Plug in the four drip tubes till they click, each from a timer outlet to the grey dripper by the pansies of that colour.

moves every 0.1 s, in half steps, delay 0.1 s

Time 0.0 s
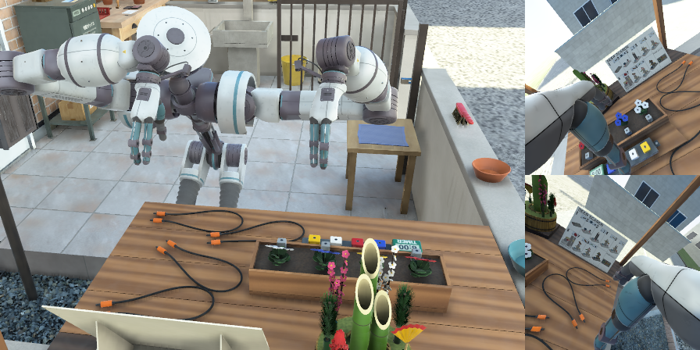C530 R427644549501600500481500402119t521486652i530630654m506630655e319607597 L539640537500600499518501598119t521514652i530370654m506370654e601651637

hold
R500496500 L500496500
R499488502e502512488 L500488500e501488503
R501476503e505516482 L501478503e502474505
R500468500e507508483 L499468502e501462510
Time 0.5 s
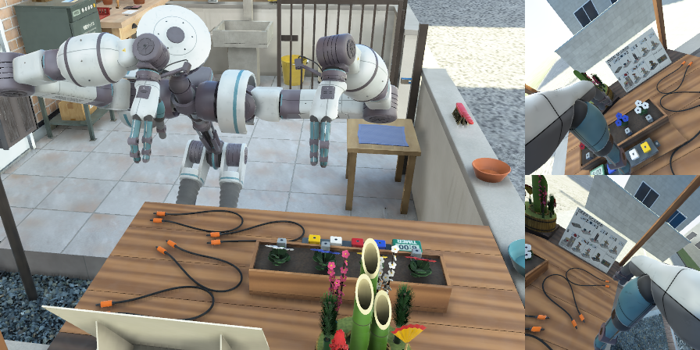C530 R427642549501600500481500402119t521486652i530630654m506630655e319608596 L539638537500600499518501598119t521514652i530370654m506370654e600650637

R500462500e508500486 L501458503e501450512
R501452503e508490489 L502452501e500442513
R501458503499500502500e507486490 L500458500e501448512
R500460500e506480494 L500460500e501450512
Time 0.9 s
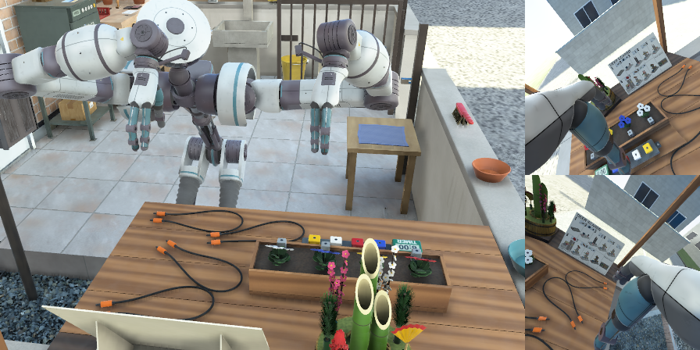C530 R427633550501600500481500402119t521486652i530630654m506630655e320608593 L539629537500600499518501598119t521514652i530370654m506370654e601639640

R501458498e505478496 L500458500e501448512
R501460498e504478497 L500460500497500501500e501450512
R500460500e504478497 L500460500e501452512
R500458500e504476497 L500456500e500448509
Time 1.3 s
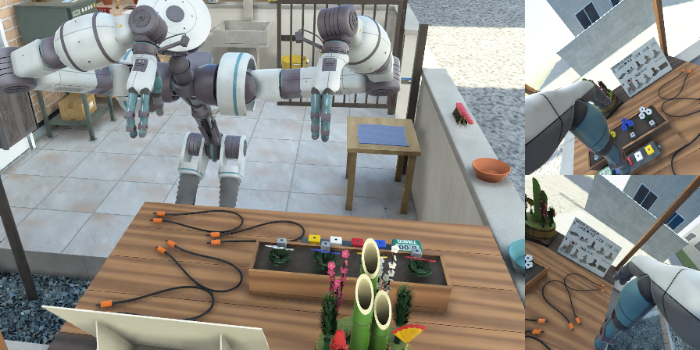C530 R427624550500600500481500402119t521486652i530630654m506630655e322603592 L539620537500600499519501598119t521514652i530370654m506370654e601627642

R500456500e505474498 L500456500e500444509
R500458500e504472500 L500460500e500448509
R500462500e503474499 L500462500e500452509
R500460500498500499500e504472500 L500458500e500448509
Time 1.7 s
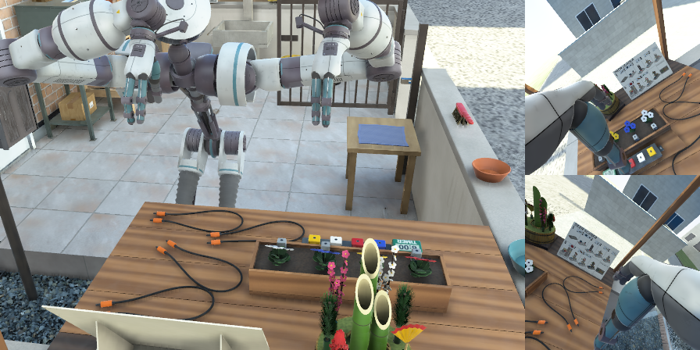C530 R427615550500600500481500402119t521486652i530630654m506630655e323597592 L539611537500600499519501598119t521514652i530370654m506370654e601616645

R500456500e504470500 L500456500e499444511
R499456502e506470501 L499456502e499442511
R500456500e506470501 L501454503e499444511
R500458500e506470501 L502458501e499444511
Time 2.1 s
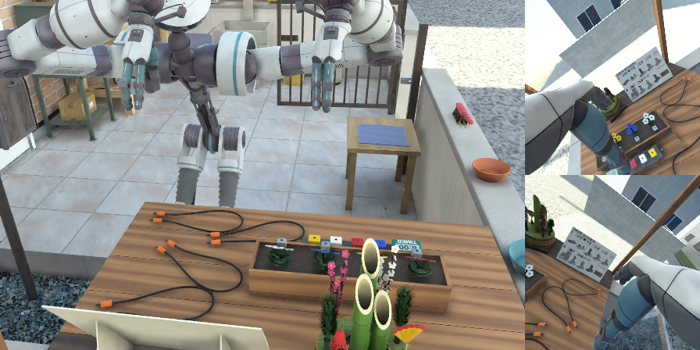C530 R427605550501600499481499402119t521486652i530630654m506630655e324591592 L539601538500600498519502598119t521514652i530370654m506370654e600603647

R500458500e506470501 L500458500e498442512
R500462500e505472503 L500460500e499446511
R500464500e505472503 L500464500e501448512
R500456500e507470504 L500458500e499438515
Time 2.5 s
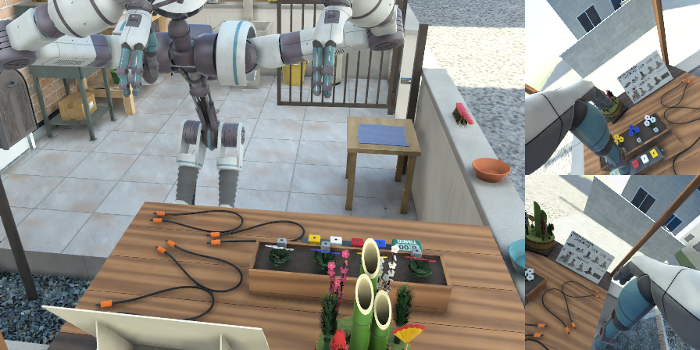C530 R427597550500600499481499402119t521486652i530630654m506630655e325585592 L539592538500600499519501598119t521514652i530370654m506370654e600591649

R500460500e507474504 L500460500e499436515
R500468500e507480504 L500468500e499440515
R501476498e506484506 L499476497500500500500e500446513
R500488496502500501500e506500501 L500488496e500458509
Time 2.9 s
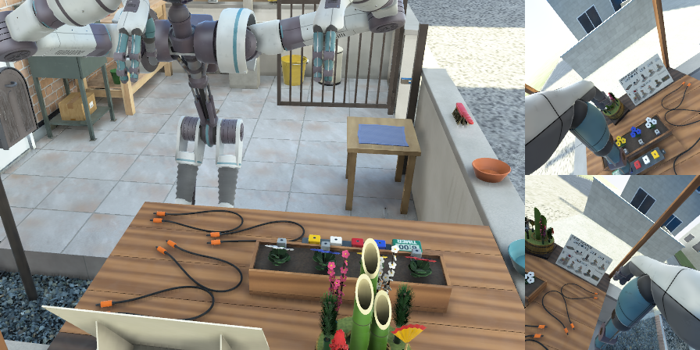C530 R427588550501600499481499402119t521486652i530630654m506630655e326579593 L539584538500600499519501598119t521514652i530370654m506370654e600577653

R500500496e507514495 L500498496e498478504
Re506518494 Le498496499
L501502498500500500500
R500492500
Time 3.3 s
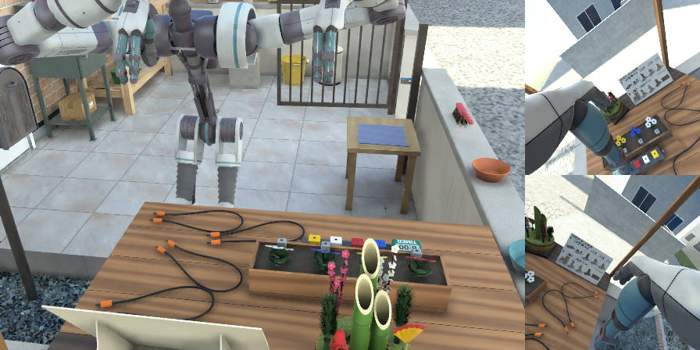C530 R427589549500600500481500402119t521486652i530630654m506630655e327581592 L539584537500600499519501598119t521514652i530370654m506370654e600572654

hold
hold
Li499500500m500504500
R500498500 L500498500i497500500m500529496
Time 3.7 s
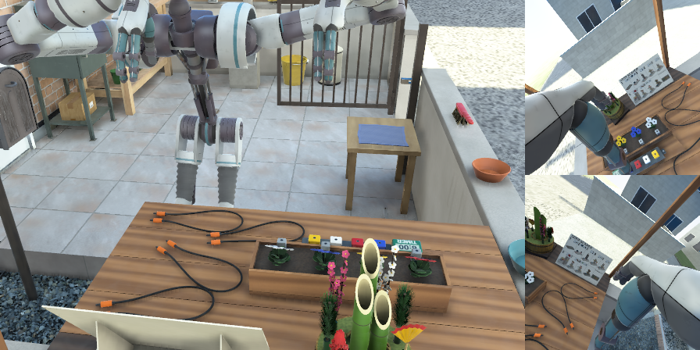C530 R427588549500600500481500402119t521486652i530630654m506630655e328581592 L539584537500600499519501598119t521514652i530370654m506370654e600571654

Li494500499m501562475
Li493500499m502562452
Lm502537450
Lm502513471
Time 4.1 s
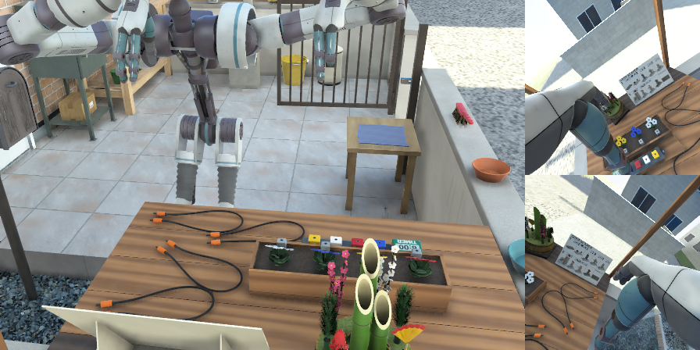C530 R427588549500600500481500402119t521486652i530630654m506630655e328581592 L539584537500600499519501598089t521514652i523371653m507439616e600572654

Lm501504490
Lm500502493
hold
hold
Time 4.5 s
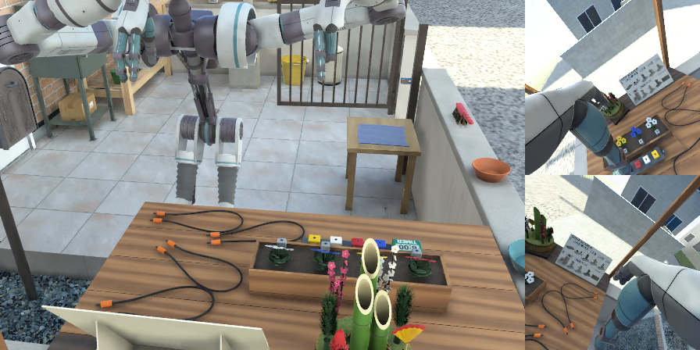C530 R427588549500600500481500402119t521486652i530630654m506630655e328581593 L539584537500600499519501598086t521514652i522371653m508445595e600571654

L487520502502500505500t500499500i500508502
L475546505501500510500t500495501i500512502
L462576507502500513500t500492501i500513501
L454596509502500513500t500491501i500511500
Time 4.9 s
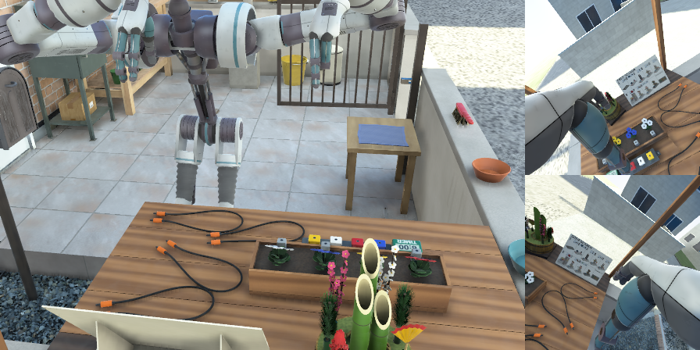C530 R427588549500600500481500402119t521486652i530630654m506630655e328581593 L535590538496600500518501598077t522510653i522381655m508446593e601576653

L446606512502500513500t500490500i500510500
L443606513502498513500t500490500e496658457
L443604513503496511500t500490500i500506500e488638468
L445604514502494508500t500490500i500505498e485616485
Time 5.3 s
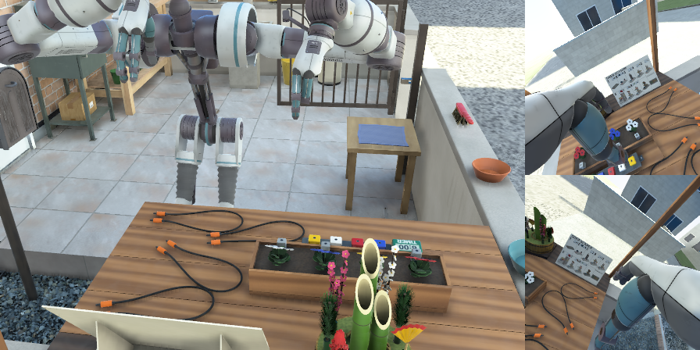C530 R427588549500600500481500402119t521486652i530630654m506630655e327581593 L524613540486599501517501599058t522497653i522393655m508446593e602607645

L442606514502494508500t500495500
L445602514501492510500t500496500
L445606514501490510500t500497499i500501500
L445606514501490507500t500493500i500507500m500500499
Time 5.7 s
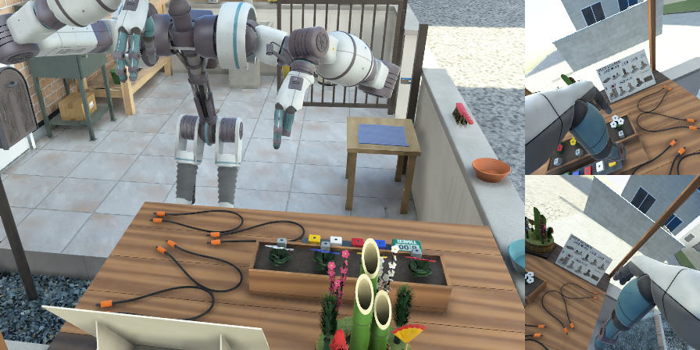C530 R427588549500600500481500402119t521486652i530630654m506630655e328580593 L511636543479598502511501599048t522490653i522397653m508446593e598630644

L445604514501492507500t500499500i499500500m501500500
L445604514501490507500t500498500i499500500
L445604514499490506500t498501499i500496500
L443604513499490506500
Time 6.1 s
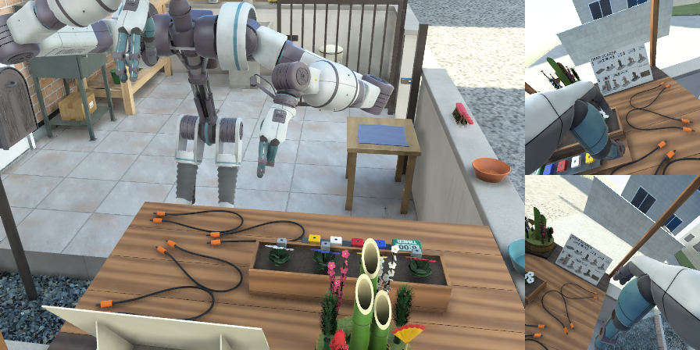C530 R427588549500600500481500402119t521486652i530630654m506630655e328581593 L499659546474596501504500600043t522486653i521399653m509446593e595645646

L445606514499488506500m499500500
L445606514499488506500
L445604514498488504500
L442604514500488500500
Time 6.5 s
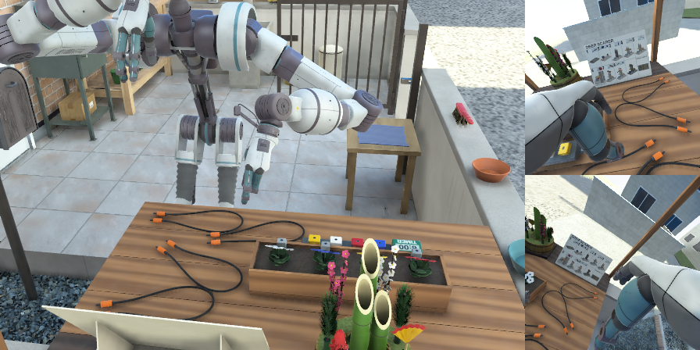C530 R427588549500600500481500402119t521486652i530630654m506630655e328581593 L487681549469595498495501600045t520487652i522397653m508446593e588661649

L442604514500488500500
L443604513500488500500
L448596513500488500500
L455584512498488499500
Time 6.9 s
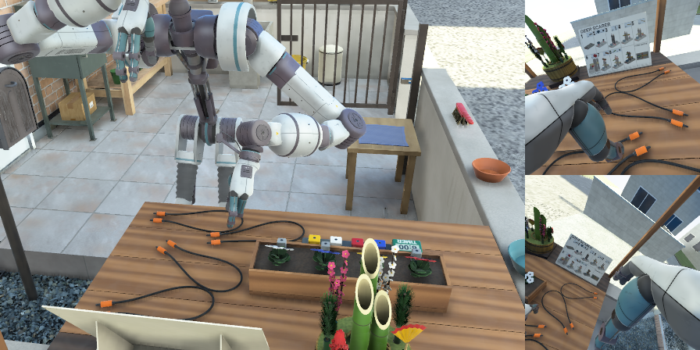C530 R427588549500600500481500402119t521486652i530630654m506630655e328581593 L475704552469595496486500599045t520487652i522397653m508446593e576680653

L465564511498490499500
L476544507500494500500
L487524502500496500500
L496510500
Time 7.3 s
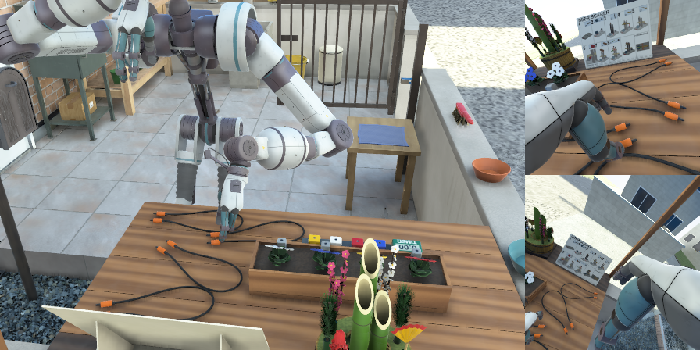C530 R427588549500600500481500402119t521486652i530630654m506630655e328580593 L468716553470595493480500598045t520487652i522397653m508446593e565691657

hold
L500500500
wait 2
L499502493
L500502484
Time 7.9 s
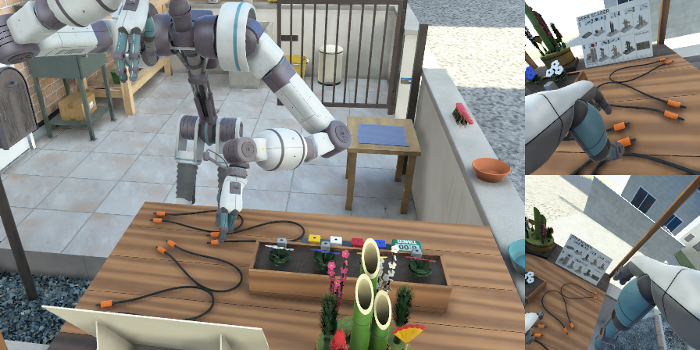C530 R427588549500600500481500402119t521486652i530630654m506630655e328581593 L468717553470595493480501598045t520487652i522397653m508446593e564692658

L501504478
L501506473
L501506473
L502506476
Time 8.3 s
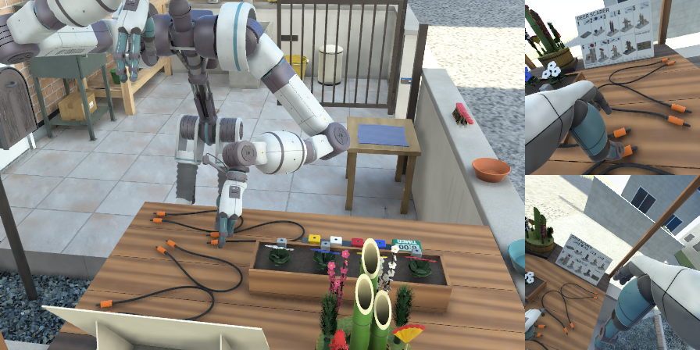C530 R427588549500600500481500402119t521486652i530630654m506630655e328581593 L468718548470595493480501598045t520487652i522397653m508446593e563693655

L501512482
L499516488
L499520497
L498518508
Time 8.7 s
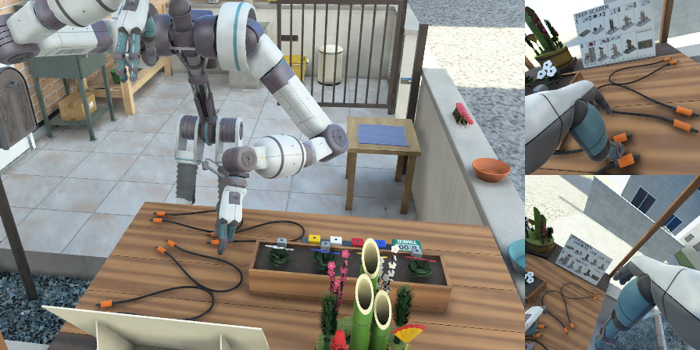C530 R427588549500600500481500402119t521486652i530630654m506630655e328581593 L468721545470595493480500598045t520487652i522397653m508446593e561694653

L495510518
L494502524e507498513
L495500527
L495500527
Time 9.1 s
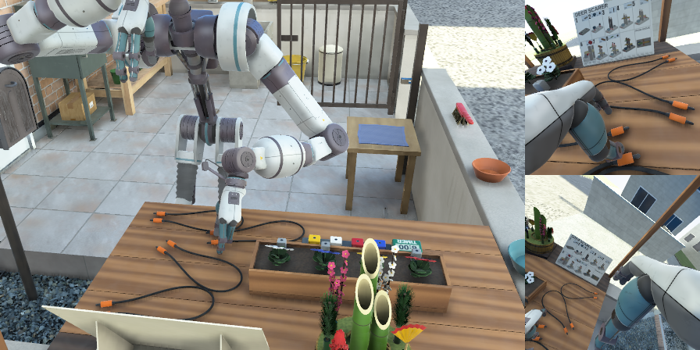C530 R427588549500600500481500402119t521486652i530630654m506630655e328581593 L467723549470595493480501598045t520487652i522397653m508446593e561695656

L495500522
L495500518
L497502510
L498500504t501501500
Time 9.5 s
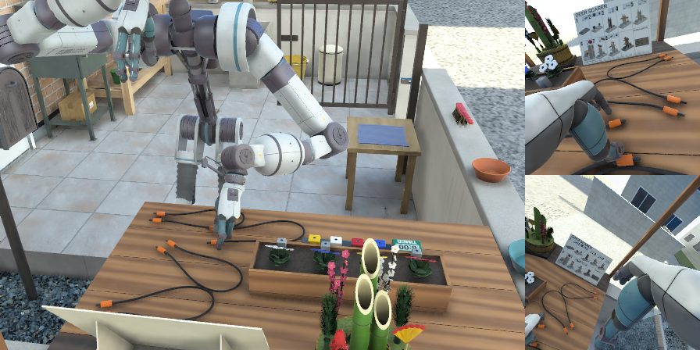C530 R427588549500600500481500402119t521486652i530630654m506630655e328581593 L466723553470595493479501598045t520487652i522397653m508446593e562695659

hold
L500500500
hold
hold
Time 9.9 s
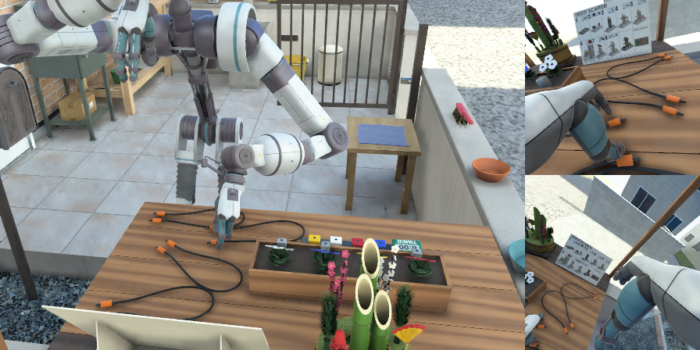C530 R427588549500600500481500402119t521486652i530630654m506630655e328581593 L466723553470595493480501598045t521487652i522397653m508446593e562695659

Lt501499497i500503495
L500500496t501495492i501506490
L502500492t502492485i502508485
L502500492t502490485i502508488
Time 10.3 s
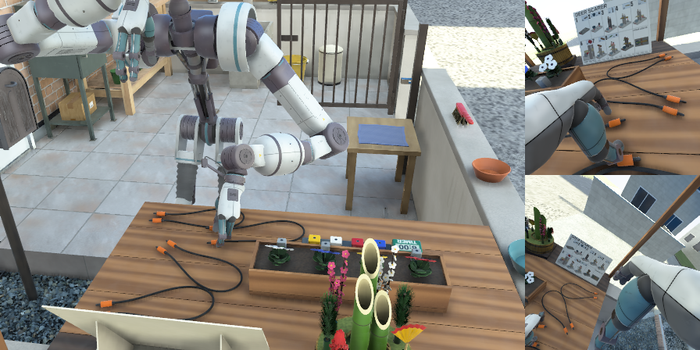C530 R427588549500600500481500402119t521486652i530630654m506630655e328581593 L466723553470595493480501598038t522483646i522403645m508446593e562695659

L502500492t502490490i502509493
L500500491t501494496i501504498
L500500491t500499499i500503500
L501500494i500503500
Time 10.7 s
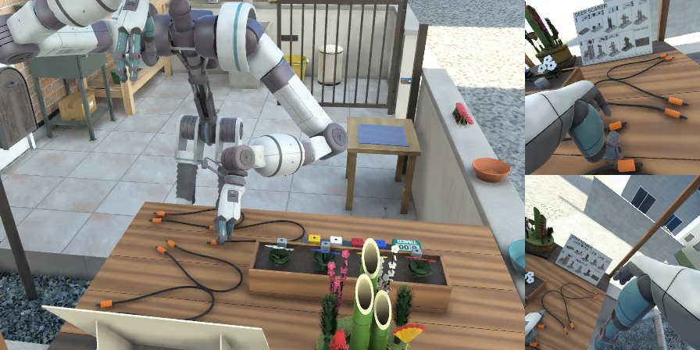C530 R427588549500600500481500402119t521486652i530630654m506630655e328581593 L466723551470595493480501598023t524472634i525412635m508446593e562695658

L501502494t500500499
L500506496t500496500
L500510500t501496499i501504499m500500499
L500510500t500501500i500501500m501500500
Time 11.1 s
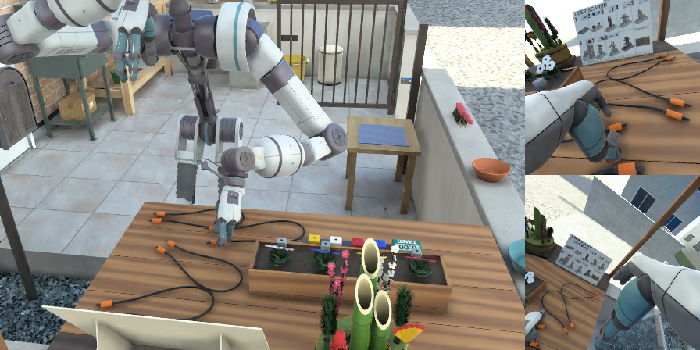C530 R427588549500600500481500402119t521486652i530630654m506630655e328581593 L466724550470595493480501598020t524471633i525415635m508446593e561695657

L500510500t500499500
L500510500t500495499i501505499m500500499
L500512500t499500500i500499500m499500500
L500512500t500500501
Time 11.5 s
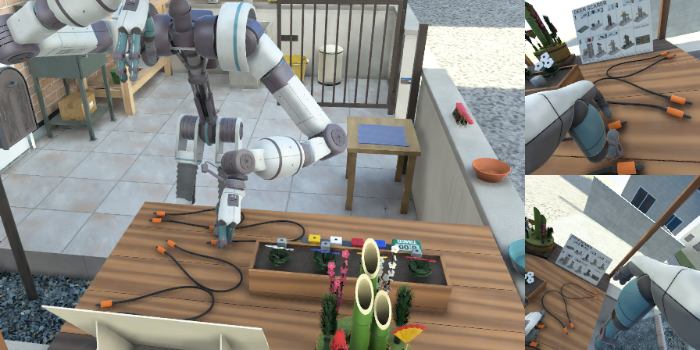C530 R427588549500600500481500402119t521486652i530630654m506630655e328581593 L466726550470595493480501598015t524467633i526419635m509446592e561695658

L500510500t500501501m500500501
L500510500
L500510500
L502510501
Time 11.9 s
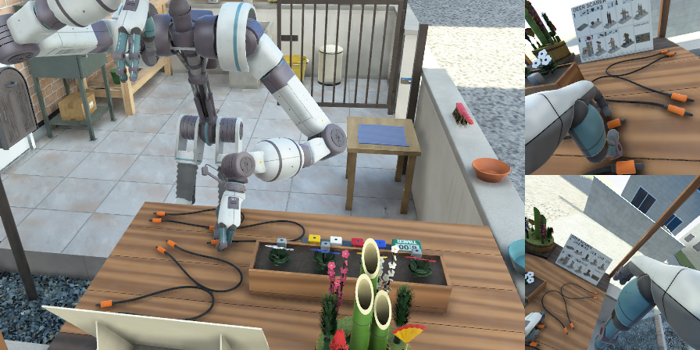C530 R427588549500600500481500402119t521486652i530630654m506630655e328581593 L466729550470595493480501598018t524469634i526415635m508446593e560696659

L500500500
hold
hold
hold
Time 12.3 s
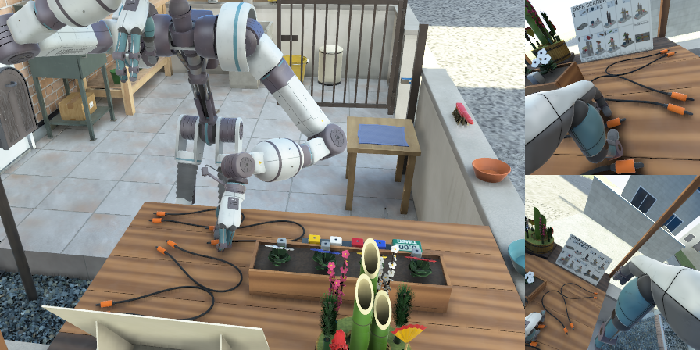C530 R427588549500600500481500402119t521486652i530630654m506630655e328581593 L466729550470595493480501598018t524468633i526415635m508446593e560696659

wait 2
Lt500499500
L502504501t499496500i500504500
L502506501t500495500
Li501505500
Li500505500
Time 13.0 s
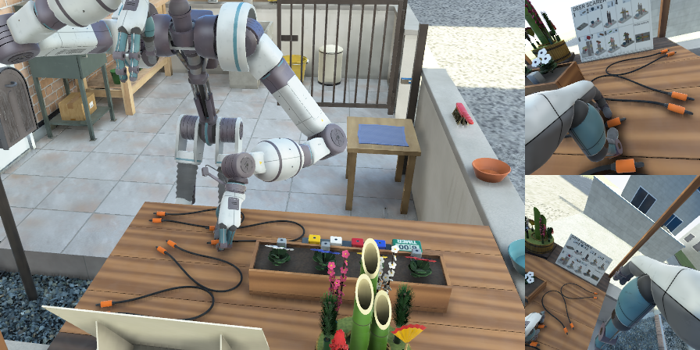C530 R427588549500600500481500402119t521486652i530630654m506630655e328581593 L466729550470595493480501598013t525465633i526419635m508446593e560696660

Li500505500
Lt499498500i500505500
Lt499497500i500505500
Li500505500
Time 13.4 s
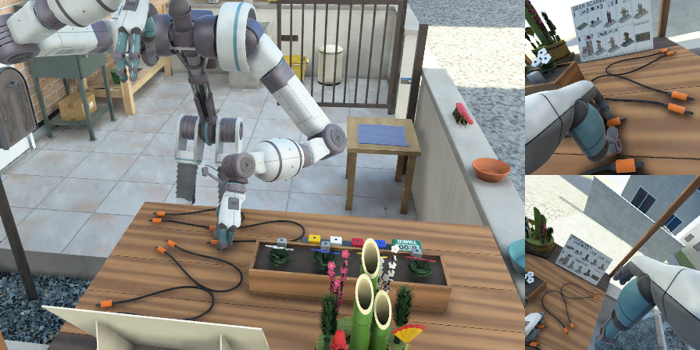C530 R427588549500600500481500402119t521486652i530630654m506630655e328581593 L466729550470595493480500598007t525463633i527425635m508446593e560696660

Lt499497500i500505500
Lt499497501i500505500
Lt500501501i500501500
Lt500496499i501504498m500500498
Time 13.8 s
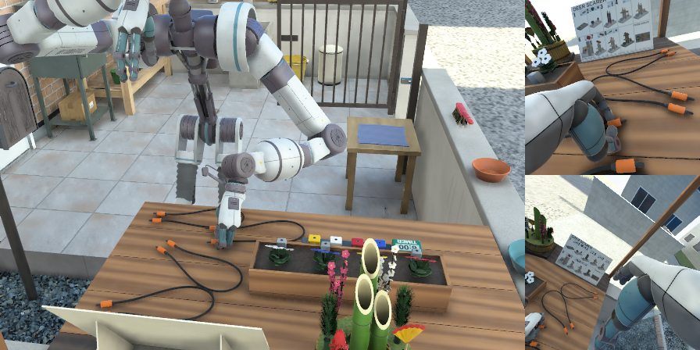C530 R427588549500600500481500402119t521486652i530630654m506630655e328581593 L466729550470595493480501598003t524461633i527430636m508446593e560696660

Lt501492496i502508495m500501496
Lt501489495i502511493
Li502509494m500500496
Lt501488496i502511495m500500496
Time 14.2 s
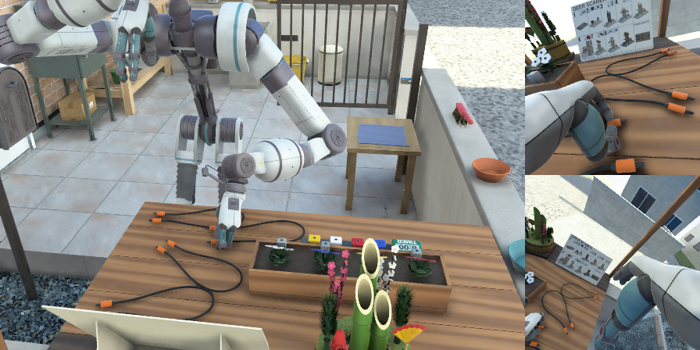C530 R427588549500600500481500402119t521486652i530630654m506630655e328581593 L467729550470595493480501598000t525459632i527431634m508446589e560696660

L499500497498502499500m500500496
L501488498497510494500m500500496
L505472496494520490500m500500496
L512450491492532485500t501490496i502510495m500500496
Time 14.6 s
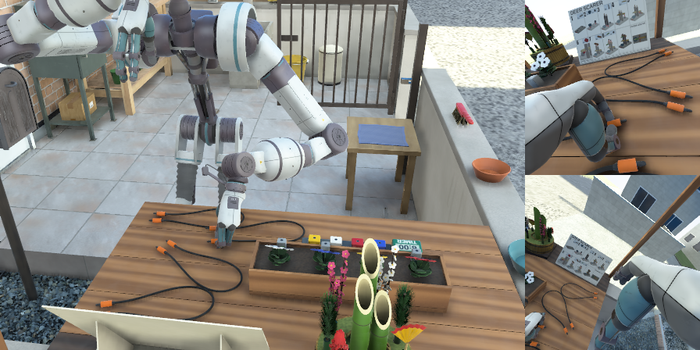C530 R427588549500600500481500402119t521486652i530630654m506630655e328581593 L467727550473596493485503599000t524459632i527431635m509446584e561695659

L522438489490542481500t501491496i502509495m500500497
L534432484486546479500t501490496i502510495m500499497
L545432479485548478500t502488495i502511494
L557434474485546478500m500498499
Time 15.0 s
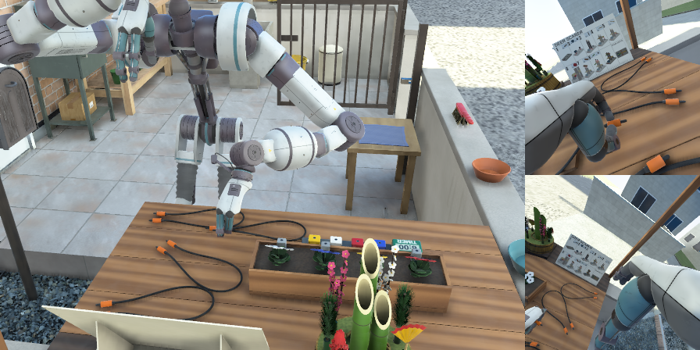C530 R427588549500600500481500402119t521486652i530630654m506630655e328581593 L473714547485598490516512598001t524459633i528431635m509445579e574681650

L564436469482546479500
L573440466479544480500
L580444466476544481500
L585448464476542481500
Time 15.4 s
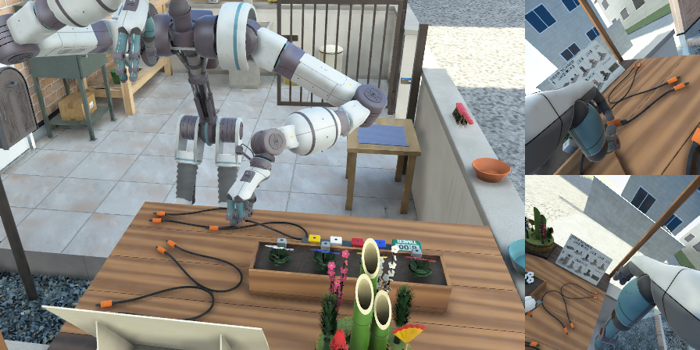C530 R427588549500600500481500402119t521486652i530630654m506630655e328581593 L487701539496598479550520584001t525459633i528431635m509444579e590655645

L589452462475540480500
L590458460470540479500
L589466462469538481500
L576474468473532483500
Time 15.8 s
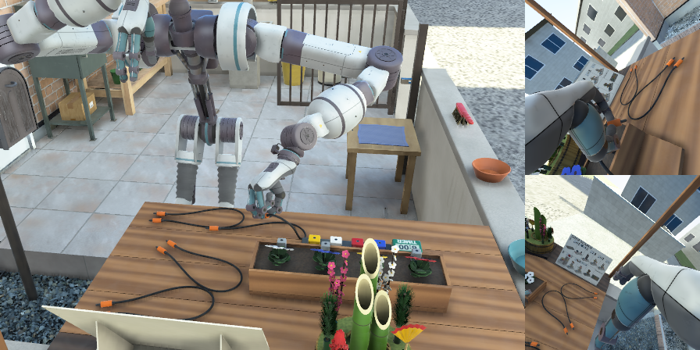C530 R427588549500600500481500402119t521486652i530630654m506630655e328581593 L506691530502591459576526560001t525459633i528431635m509444579e601622646

L564482473475526487500
L557488478479522489500t501491496i501509495
L548490483482516491500t501495498i501505497m500500499
L533492486484512491500i501505498
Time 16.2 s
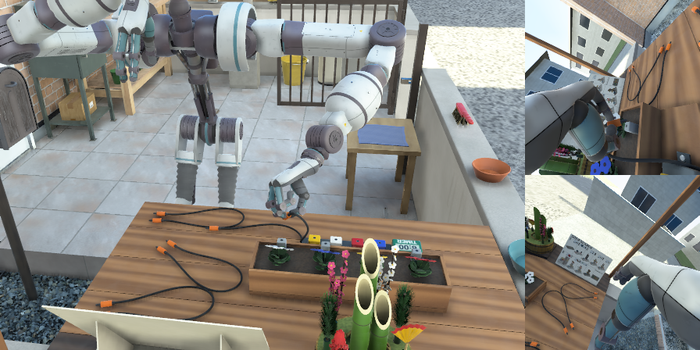C530 R427588549500600500481500402119t521486652i530630654m506630655e327581593 L519686524501582443588527540001t525459633i527431635m509444579e603602647

L525496488486510492500
L524498490488510493500t501495498
L525498488488510493500
L527496487486512492500e485450474
